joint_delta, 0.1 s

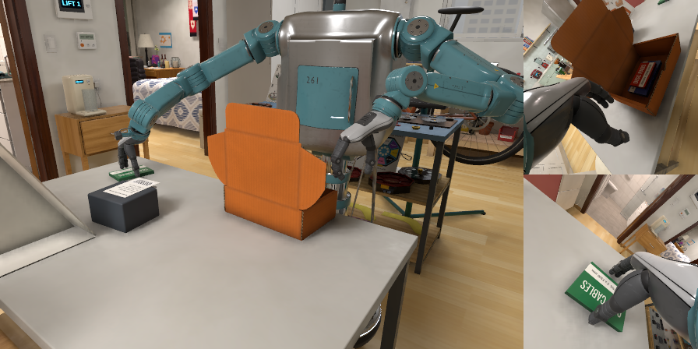R joints 52 50 -58 68 34 -96 121, 475 -529 22, 0 -2 -100, -27 -96 2, 89, tips 15 -3 126, 21 98 126, 4 103 126. L joints 43 57 -46 123 55 -66 17, 445 203 142, 0 0 -100, -80 60 0, 64, tips 15 -7 125, 21 -87 126, 4 -86 125. Torso joints 330. Base. Camera 1233 427 415, -81 -48 -34, -51 86 1

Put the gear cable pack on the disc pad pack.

R496493499488495510502488t500510502i500493501m500496500 L500500500500500500500501t500500500i500500500m500500500
